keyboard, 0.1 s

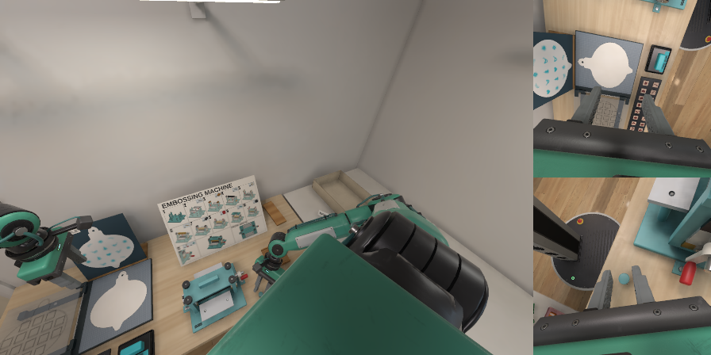R -21 800 252, -32 82 -47, -83 0 56, 29. L -496 510 208, 0 100 0, 43 0 -90, 59. Base. Camera 843, 0 66 75, 100 0 0

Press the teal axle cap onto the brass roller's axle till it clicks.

R> f7 x3
